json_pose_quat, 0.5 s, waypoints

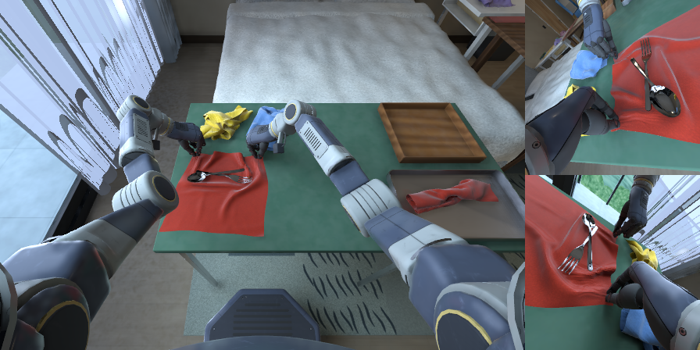R 580 15 816, 1 1 -100, 31 95 2, 0, tips 14 42 126, 17 53 126, 6 43 74, -10 40 66, -21 39 60. L 591 230 816, 1 -1 -100, -33 95 -2, 0, tips 14 -40 126, 17 -51 126, 6 -44 75, -10 -40 66, -22 -39 59. Base. Head 0 57. Camera 70 0 1452, 56 0 -83, 0 -100 0
{"right": {"position": [0.580, 0.015, 0.816], "rotation": [0.006, 0.157, 0.988, 0.008], "gripper": 0.000, "thumb": [0.014, 0.042, 0.126], "index": [0.017, 0.053, 0.126], "middle": [0.006, 0.043, 0.074], "ring": [-0.010, 0.040, 0.066], "little": [-0.021, 0.039, 0.060]}, "left": {"position": [0.591, 0.230, 0.816], "rotation": [0.003, -0.165, 0.986, -0.008], "gripper": 0.000, "thumb": [0.014, -0.040, 0.126], "index": [0.017, -0.051, 0.126], "middle": [0.006, -0.044, 0.075], "ring": [-0.010, -0.040, 0.066], "little": [-0.022, -0.039, 0.059]}, "base": [0.000, 0.000, 0.000], "head": [-0.001, 0.999]}

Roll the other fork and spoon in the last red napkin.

{"right": {"position": [0.579, 0.015, 0.811], "rotation": [0.004, 0.157, 0.988, 0.008], "thumb": [0.019, 0.077, 0.109], "index": [0.022, 0.023, 0.110], "middle": [0.006, 0.044, 0.069], "ring": [-0.010, 0.040, 0.061], "little": [-0.020, 0.040, 0.055]}, "left": {"position": [0.591, 0.230, 0.811], "rotation": [0.000, -0.165, 0.986, -0.009], "thumb": [0.018, -0.070, 0.111], "index": [0.022, -0.023, 0.111], "middle": [0.006, -0.044, 0.069], "ring": [-0.010, -0.040, 0.061], "little": [-0.020, -0.040, 0.056]}}
